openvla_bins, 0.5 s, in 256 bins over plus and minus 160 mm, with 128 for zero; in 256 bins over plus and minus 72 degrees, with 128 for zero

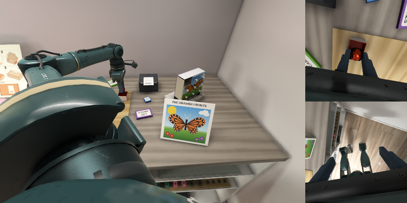R 370 95 124, 0 76 65, 55 54 -64, 110. L -172 -72 736, 0 76 65, -1 65 -76, 28. Base. Head 57 40. Camera 504, 0 -76 -65

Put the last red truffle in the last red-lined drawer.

128 128 128 128 128 128 255 129 140 138 128 129 129 101 128 128 128 128 128
